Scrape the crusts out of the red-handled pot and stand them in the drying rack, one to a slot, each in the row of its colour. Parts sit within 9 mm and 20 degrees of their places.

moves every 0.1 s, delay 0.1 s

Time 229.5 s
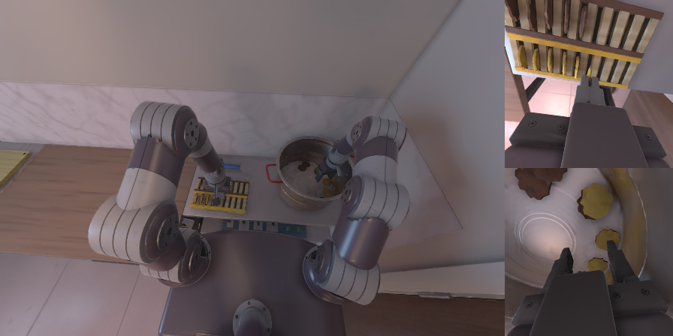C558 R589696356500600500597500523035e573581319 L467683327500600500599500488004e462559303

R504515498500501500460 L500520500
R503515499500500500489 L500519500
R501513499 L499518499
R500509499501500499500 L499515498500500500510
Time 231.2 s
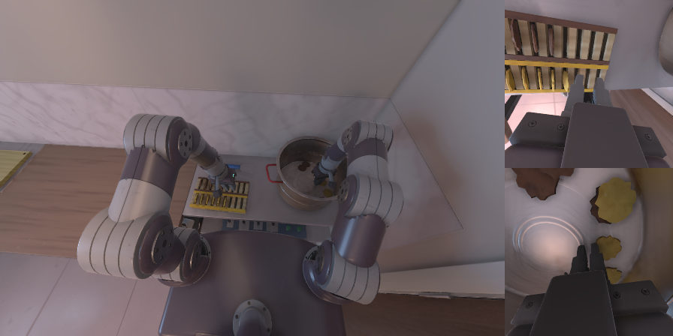C558 R582703355501600500598499522008e570585321 L480674337529596503594472482032e458560297

R506489500500500501540 L529462521503503482500
R513491501500500500540e504498497 L528460521503503481500e496494503
R515492501500500500510 L528461521503502480500e497495507
R515493501 L526464519503502481500
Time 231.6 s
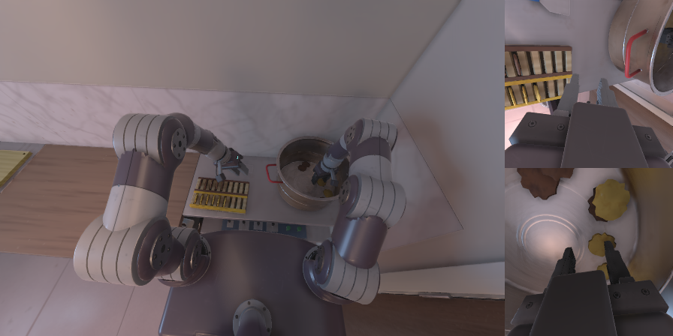C558 R586699355500600500598500522058e572583319 L492657347553585506583449477032e457558297

R509495500 L521471515503502485500
L514480510502501489500
L507490504
L501496501
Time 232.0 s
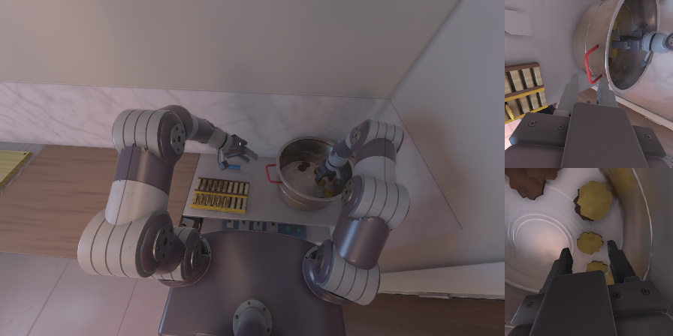C558 R589698355500600500598500522057e573583319 L501647353569572507571435473032e457558298

hold
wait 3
L499500499
hold
hold
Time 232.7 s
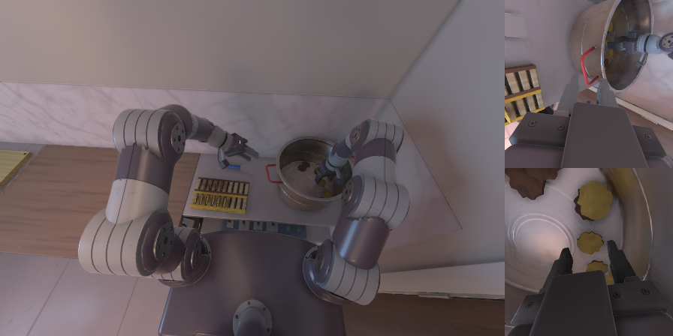C558 R589698355500600500598500522057e573583319 L501647353569572507571435473032e457558298

hold
R500506499
R501513499
R501516499
R500513499
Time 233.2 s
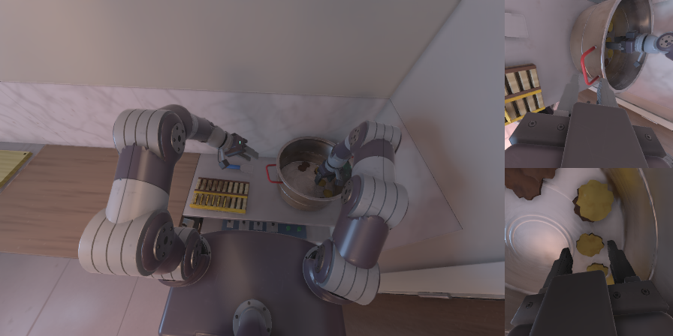C558 R589702355500600500598500522057e574587320 L501647353569572507571435473032e457558298

R499507498
R499501499
hold
R499499499500500500484
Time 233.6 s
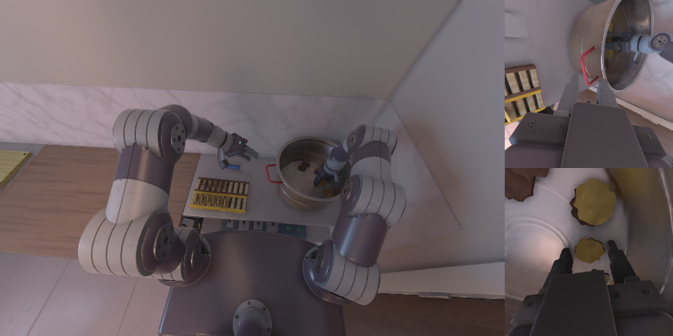C558 R589705355500600500598500522058e574589320 L501647353569572507571435473032e457558298

hold
hold
hold
hold
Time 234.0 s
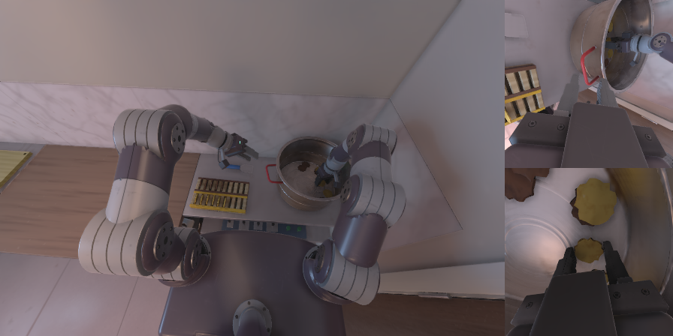C558 R589705355500600500598500522045e574589320 L501647353569572507571435473032e457558298

hold
R497493500501497501500 L504499498500500499500
R492486501502493503500 L509500498
R484480502504487506500 L510500498500501499500
R475477503506481509500 L511499497
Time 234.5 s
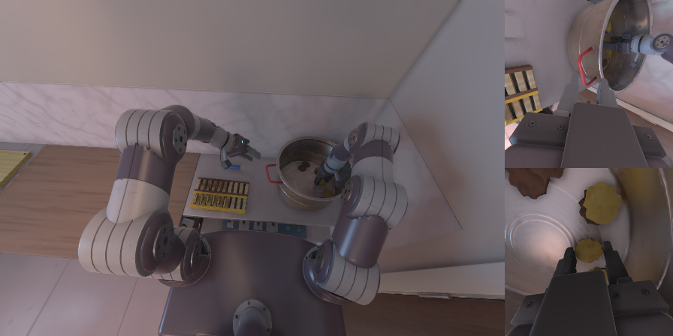C558 R586700356496600503595503532045e573584319 L504647353570571506570434473032e458559298

R466473503508478510500 L516499497500501498500
R460469501509477511500 L522499497501501497500
R459465498510477511500 L524500497501501497500
R461463495512477512500 L525500497500501497500
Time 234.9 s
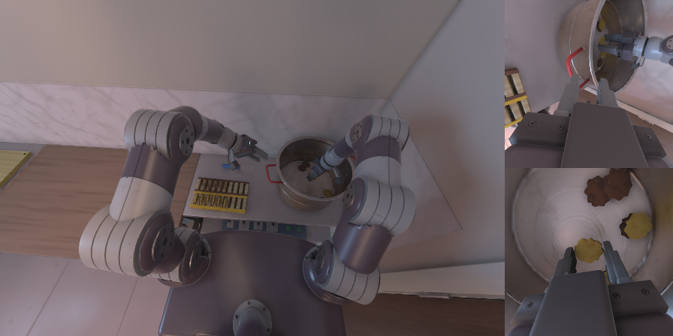C558 R570687357479597512578509562045e569574313 L513647352572569506568432472032e461560299

R464461492514477512500e494474480 L527499497500501497500e506504503
R466459490515477511500 L529499497500501497500
R468458490516477511500 L529498497501501496500
R468458490517478511500 L527499497501501496500
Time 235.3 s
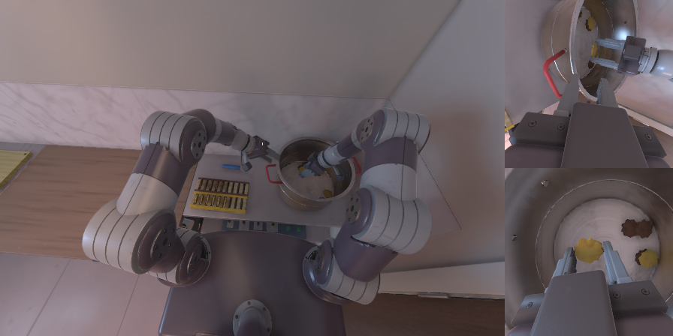C558 R555671354459588522551502586045e565563303 L525648351575566504564429471032e466562300

R469460492518481510500 L522501498500501497500
R471464494517484509500 L517503498500501497500
R477472496513488507500 L515504498500501497500
R484481497509491505500 L514504499
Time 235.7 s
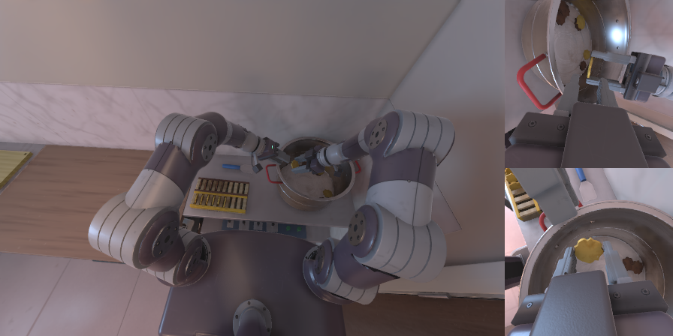C558 R544656351443577530530485594045e562557294 L534649351578563503561426470032e470565302

R492490498 L511504499501500499500
L508504500501500499500
R499499499 L507505499
L506504499500500500492
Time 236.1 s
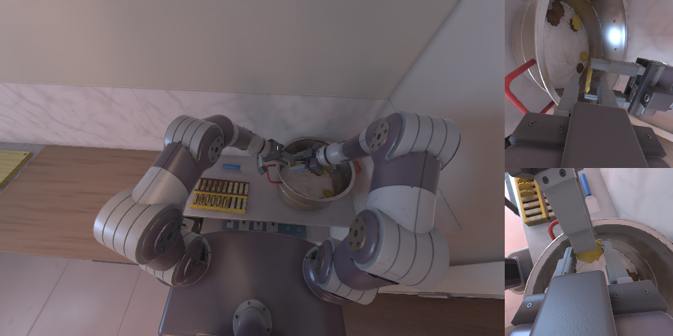C558 R542654351440574531527482595045e562557293 L538652350578562503560426469032e472568303

R499499499501500500500 L503502500
hold
hold
L499499499500500500476
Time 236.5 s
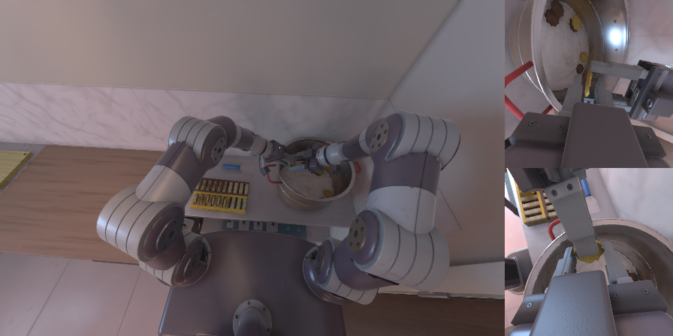C558 R542654351440574531527482595045e562557293 L539652351578562503560426469024e473568303

L499499499
hold
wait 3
R500499499500500500510
hold
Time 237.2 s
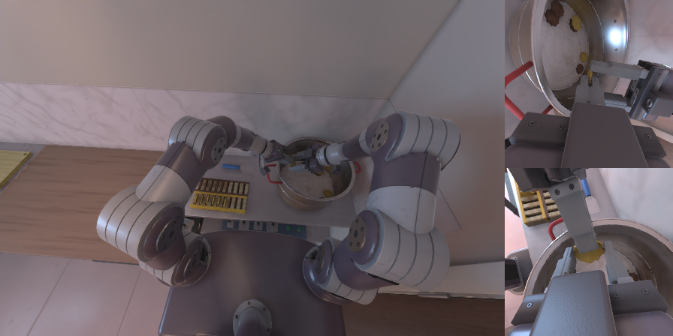C558 R542654351440574531527482595046e562557293 L539652351578562503560426469004e473568304

hold
R499499499
R502502498500498498500 L494496498500500501500
R507508497501496494500 L485492497500500503500
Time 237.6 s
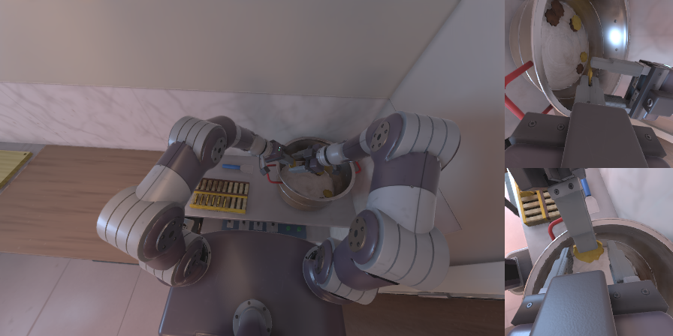C558 R542654351440574531526482595056e562557293 L539652351578562503560426469004e472568303

R514516495503491489500 L473492494499499508500
R522524493504486484500 L459497488497497517500
R528531492504482481500 L448506481496497522500
R531535492504480479500 L442516477496497522500
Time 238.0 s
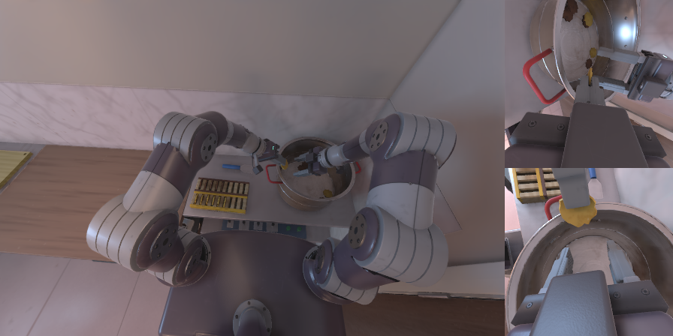C558 R550663349450583525506475597056e564560296 L525650347566575503573437473004e467559297

R533537491503478478500 L440525475496497521500
R535538489501477478500 L441531474496497520500
R536537486500476479500 L443534474497496520500
R536536484499476480500 L444536475498496520500
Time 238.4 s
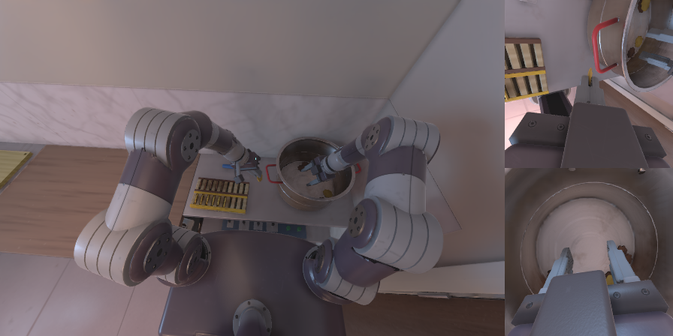C558 R564679345471595514466476591056e567567302 L500662337542591502589459479004e463555294

R533533484498476481500 L446537476498496521500
R528528485496477483500 L448538479498496523500
R520521489496480486500 L459532484498497521500
R511513494497485490500 L476521491499497516500
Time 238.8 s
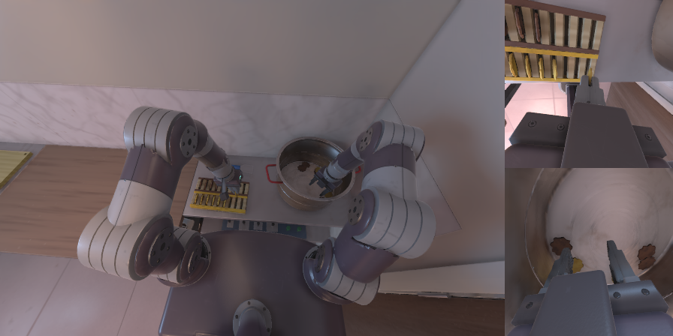C558 R578692339492600503433492574056e569574307 L478678328513599500598487486004e464558301

R504506497498492493500 L489511495500498510500
R501502498499497497500 L496504497501499505500
R500500498500499499500
R500499498 L500499499
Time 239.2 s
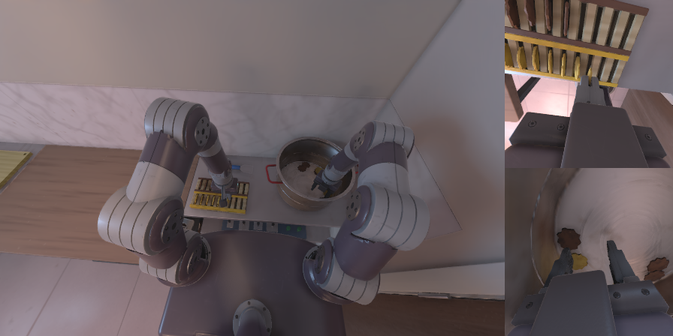C558 R580695337499600500425500566056e568575308 L473682326500600500599500488004e467558304

hold
R500502499500500500460 L500504500e499506499
R502508497500500500460 L499512500
R502512495500500500461 L499518499
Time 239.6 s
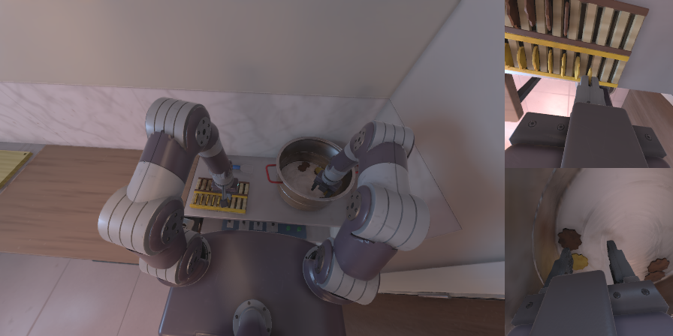C558 R580695337500600500425500566032e569576308 L473682326500600500599500488004e467559305

R502514497 L499519499
R501514498 L500519499
R500512498 L500517500
R500508498 L499512499500500500510
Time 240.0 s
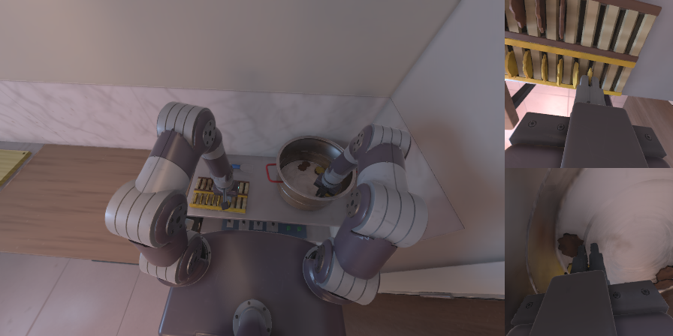C558 R581701336500600500424500566007e570580310 L473690326500600500599500488004e469566310

L499505499500500500509
hold
hold
hold
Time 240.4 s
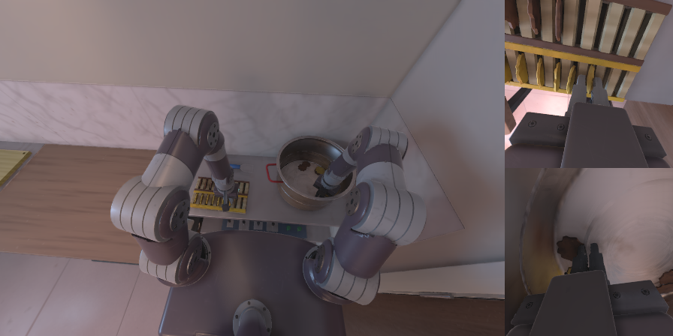C558 R581702336500600500424500566007e570581311 L473693326500600500599500488013e469567312

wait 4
L500499500
hold
hold
L500499499
R499501500 L501497499500500499500
R496501503 L502490501501501497500
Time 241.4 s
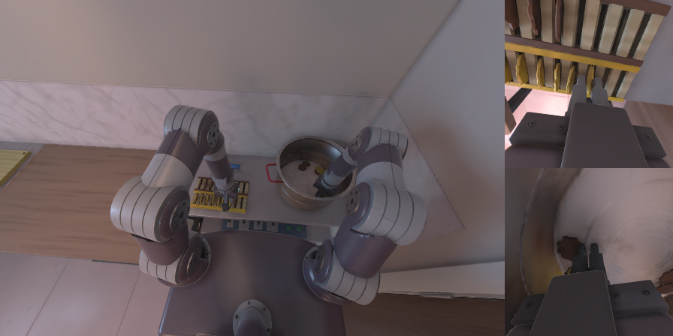C558 R581702336500600500424500566007e570581311 L473693326500600500599500488013e469567311

R493501508 L505480505501502493500
R491500510 L513470513501503488500
R490500510 L520462520502503483500
R491501511 L525458525503503481500
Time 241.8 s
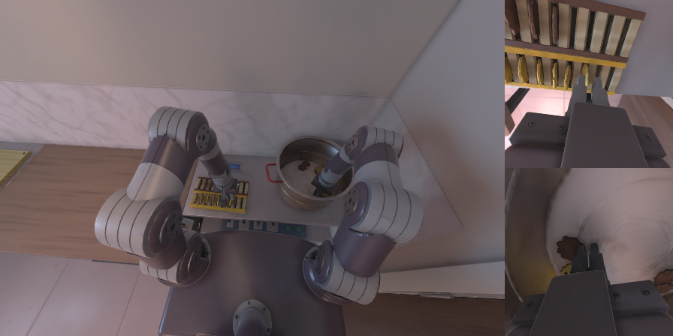C558 R578702340500600500424500566008e568582313 L478683331513599501598487485013e463561301

R491500511 L528457528503504480519
R492500511 L528456528503504480500
R492500509 L528455527503503479500
R495495505 L527454526503503478500
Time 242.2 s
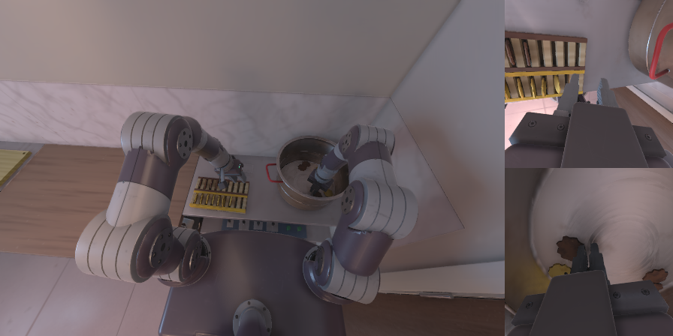C558 R575702344500600500425500566008e565583315 L490664343541591505589460479032e459558296

R499490501500500500540 L525456524504503477500
R504489494500500500540 L521464519504502481500
R507491488500500500540 L515475513502501486500
R510492486501500500520 L508487506501501492500
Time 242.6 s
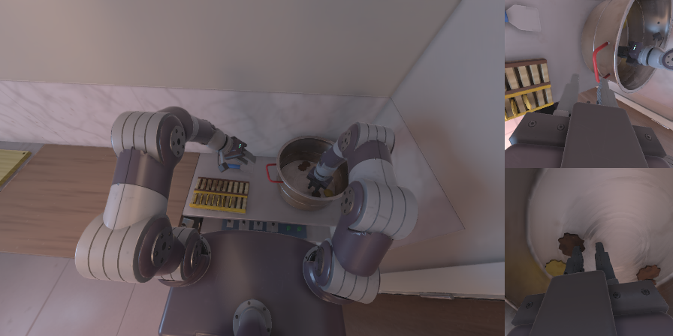C558 R576699343500600500424500566048e566579312 L500647352566575507574438474032e457558297

R509493487
R505496490
L499499499
R500499499
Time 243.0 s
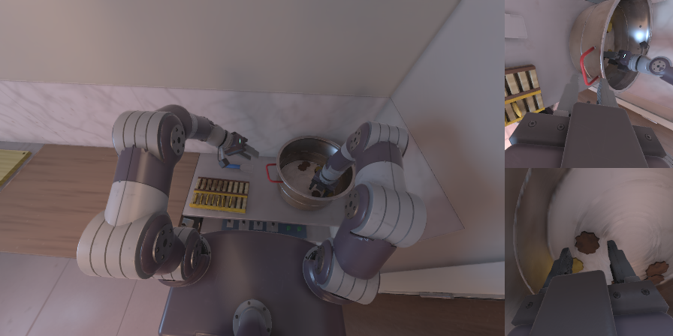C558 R578697339500600501425500566057e567577310 L501646353569572507570434473032e456558297

R500499500
hold
hold
hold
hold
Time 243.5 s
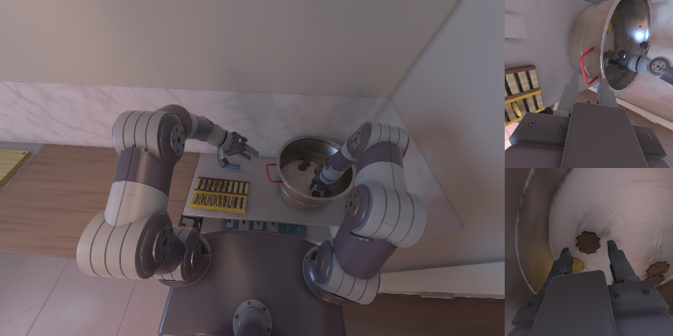C558 R578697339500600500424500566057e567577310 L501645353569572507570434473032e457558297

R499506498
R499513498
R500515498
R500513499
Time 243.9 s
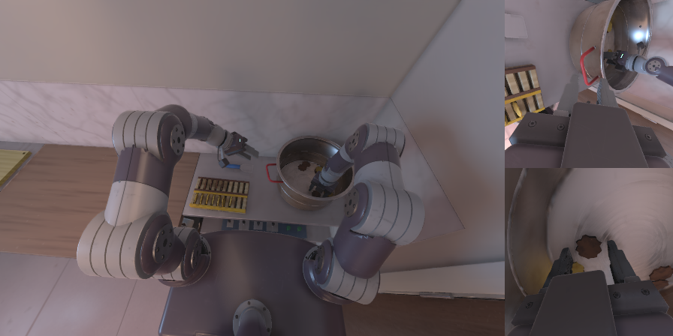C558 R578702339500600500424500566057e568581312 L501645353569572507570434473032e457558297

R500507499
hold
hold
R499500499500500500484
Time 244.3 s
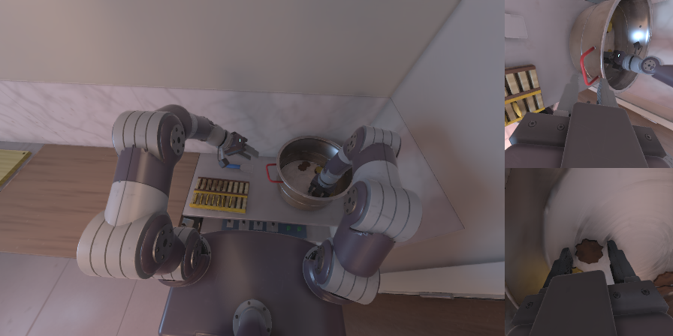C558 R579704339500600500424500566057e568582312 L501645353569572507570434473032e457558297

hold
hold
hold
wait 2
R497492501501504503500 L505500499
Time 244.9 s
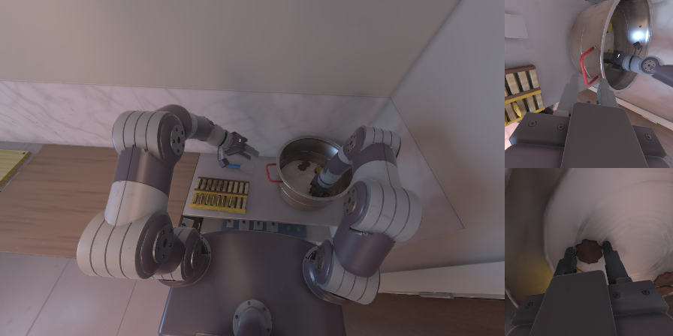C558 R578704339500600500424500566044e568582312 L501645353569572507570434473032e457558297

R493485502502508506500 L510500498500500499500
R487478504503514509500 L513499497
R479472506504519513500 L515499497500501498500
R470465509505523517500 L520499497500501498500
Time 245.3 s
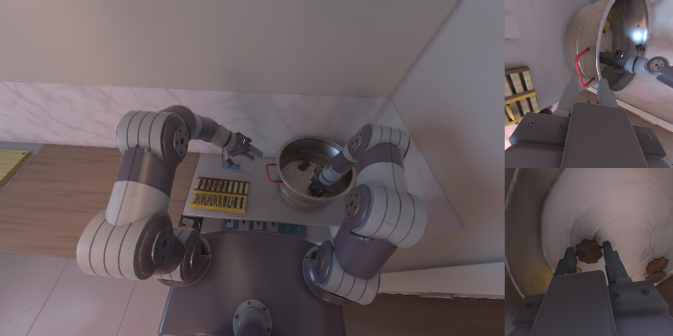C558 R571693341485599507444485581044e568576308 L507646353571570506569433473032e459559298

R464460511504524519500 L525500497500501497500
R464457512502524520500 L528500497501501497500
R465455511500524521500 L530499497501501497500
R467453510498524522500 L531499497500501496500
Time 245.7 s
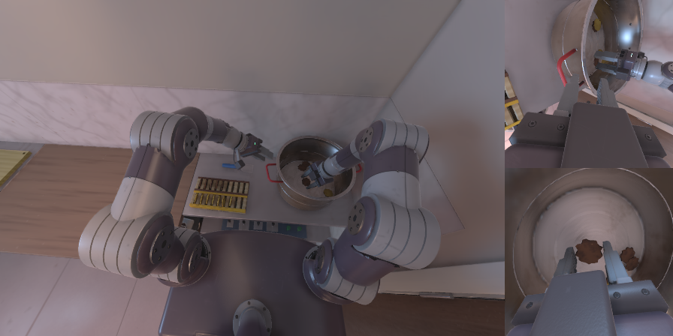C558 R558677346465592519478473594044e565566300 L519646352573568505566431471032e463561299

R468452509497522523500 L531499497500502496500
R470454508496521522500 L528500497500502496500
R473458508495518521500 L524501497500501496500
R478467506495513517500 L519503498
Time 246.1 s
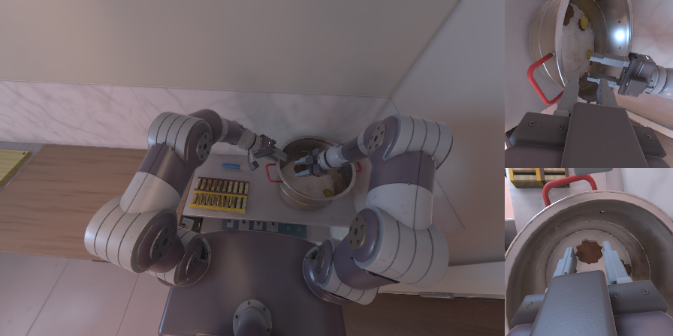C558 R545656351444578529519478596044e562558293 L532647351577564503562427470032e468563301

R485477503496509511500 L516504499501501498500
R492489501498505506500 L513505499501501498500
R497496500 L510505499
L508505499500500499500
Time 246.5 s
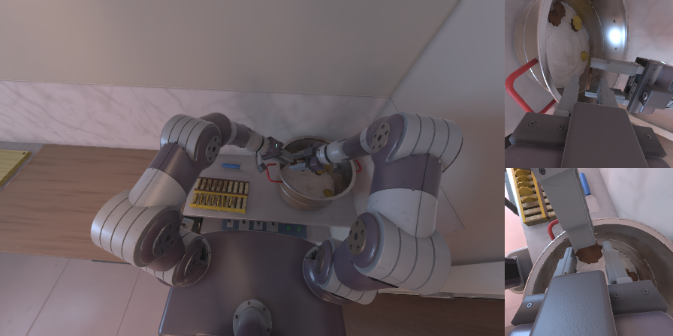C558 R542652351440574531527482595044e561556292 L537649351578563503560426469032e471566302

L507504499500500499492
R499499499 L504503499
hold
hold
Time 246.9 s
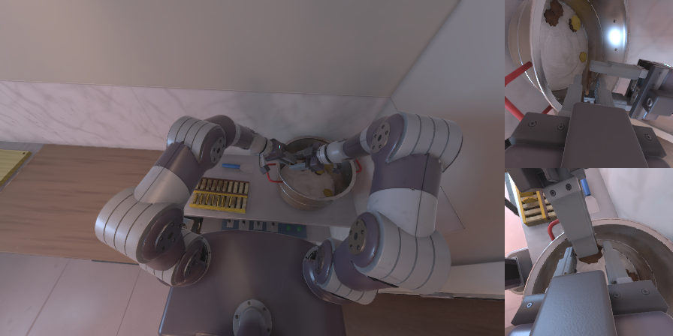C558 R542652351440574531527482595044e561556292 L539651351578562503560426469024e472568303

L499499499500500500476
hold
hold
hold
